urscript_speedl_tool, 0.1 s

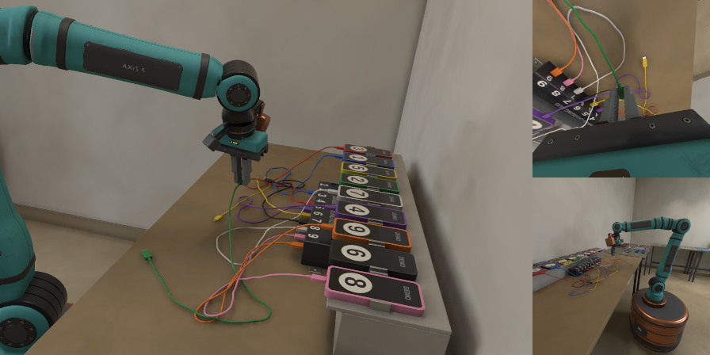R -18 370 903, 10 97 23, -90 -1 43, 11. Camera 513, 4 37 93, 100 -10 0

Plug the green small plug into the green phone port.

speedl(in_tool([-0.223, -0.043, 0.066, 0.32, -0.02, 1.14]), a=5)
rq_move(255)
